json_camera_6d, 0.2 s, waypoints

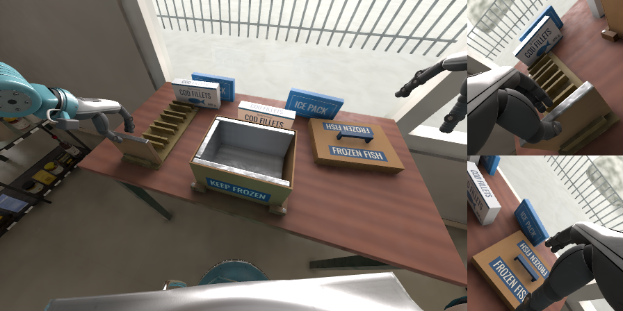R 400 -101 328, 0 60 80, -6 -80 60, 96, tips 15 -12 123, 21 106 124, 4 106 125. L -324 -64 460, 0 60 80, -30 76 -58, 27, tips 15 -26 124, 21 -68 125, 4 -68 125. Base. Head -4 53. Camera 460, 0 -60 -80
{"right": {"position": [0.400, -0.101, 0.328], "rotation": [-0.998, 0.051, -0.037, -0.063, -0.798, 0.599], "gripper": 0.096, "thumb": [0.015, -0.012, 0.123], "index": [0.021, 0.106, 0.124], "middle": [0.004, 0.106, 0.125]}, "left": {"position": [-0.324, -0.064, 0.460], "rotation": [0.955, 0.236, -0.177, -0.295, 0.762, -0.577], "gripper": 0.027, "thumb": [0.015, -0.026, 0.124], "index": [0.021, -0.068, 0.125], "middle": [0.004, -0.068, 0.125]}, "base": [0.000, 0.000, 0.000], "head": [-0.062, 0.930]}

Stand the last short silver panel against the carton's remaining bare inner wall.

{"right": {"position": [0.400, -0.101, 0.328], "rotation": [-0.998, 0.050, -0.037, -0.063, -0.798, 0.599], "gripper": 0.096, "thumb": [0.015, -0.012, 0.123], "index": [0.021, 0.106, 0.124], "middle": [0.004, 0.106, 0.125]}, "left": {"position": [-0.324, -0.060, 0.464], "rotation": [0.956, 0.236, -0.177, -0.295, 0.762, -0.577], "gripper": 0.027, "thumb": [0.015, -0.026, 0.124], "index": [0.021, -0.068, 0.125], "middle": [0.004, -0.068, 0.125]}, "base": [0.000, 0.000, 0.000], "head": [-0.063, 0.927]}
